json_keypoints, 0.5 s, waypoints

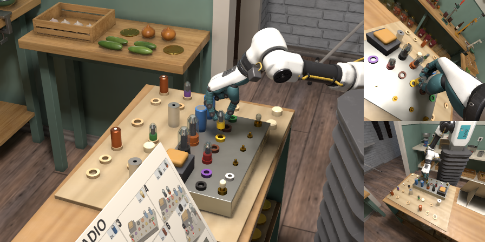R 356 -330 139, 0 0 -100, 96 -27 0, 12, tips 15 34 125, 24 62 126, 6 59 125, -10 43 56, -22 41 51. Base. Camera 483 873 882, -2 -85 -53, -100 2 0
{"arm": {"points": [355.8, -330.3, 258.8, 340.4, -325.5, 138.9, 371.1, -334.3, 138.8], "thumb": [14.6, 33.6, 124.6], "index": [24.1, 61.7, 126.0], "middle": [6.4, 59.3, 125.1], "ring": [-9.9, 42.8, 56.2], "little": [-21.6, 41.4, 50.9]}, "base": [0.0, 0.0, 0.000]}

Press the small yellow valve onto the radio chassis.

{"arm": {"points": [355.9, -330.3, 249.2, 346.1, -327.2, 129.2, 365.5, -332.7, 129.2], "thumb": [16.6, 52.4, 117.8], "index": [21.8, 49.7, 122.0], "middle": [6.1, 52.2, 122.0], "ring": [-10.0, 43.0, 56.1], "little": [-21.0, 41.2, 51.0]}, "base": [0.0, 0.1, 0.000]}
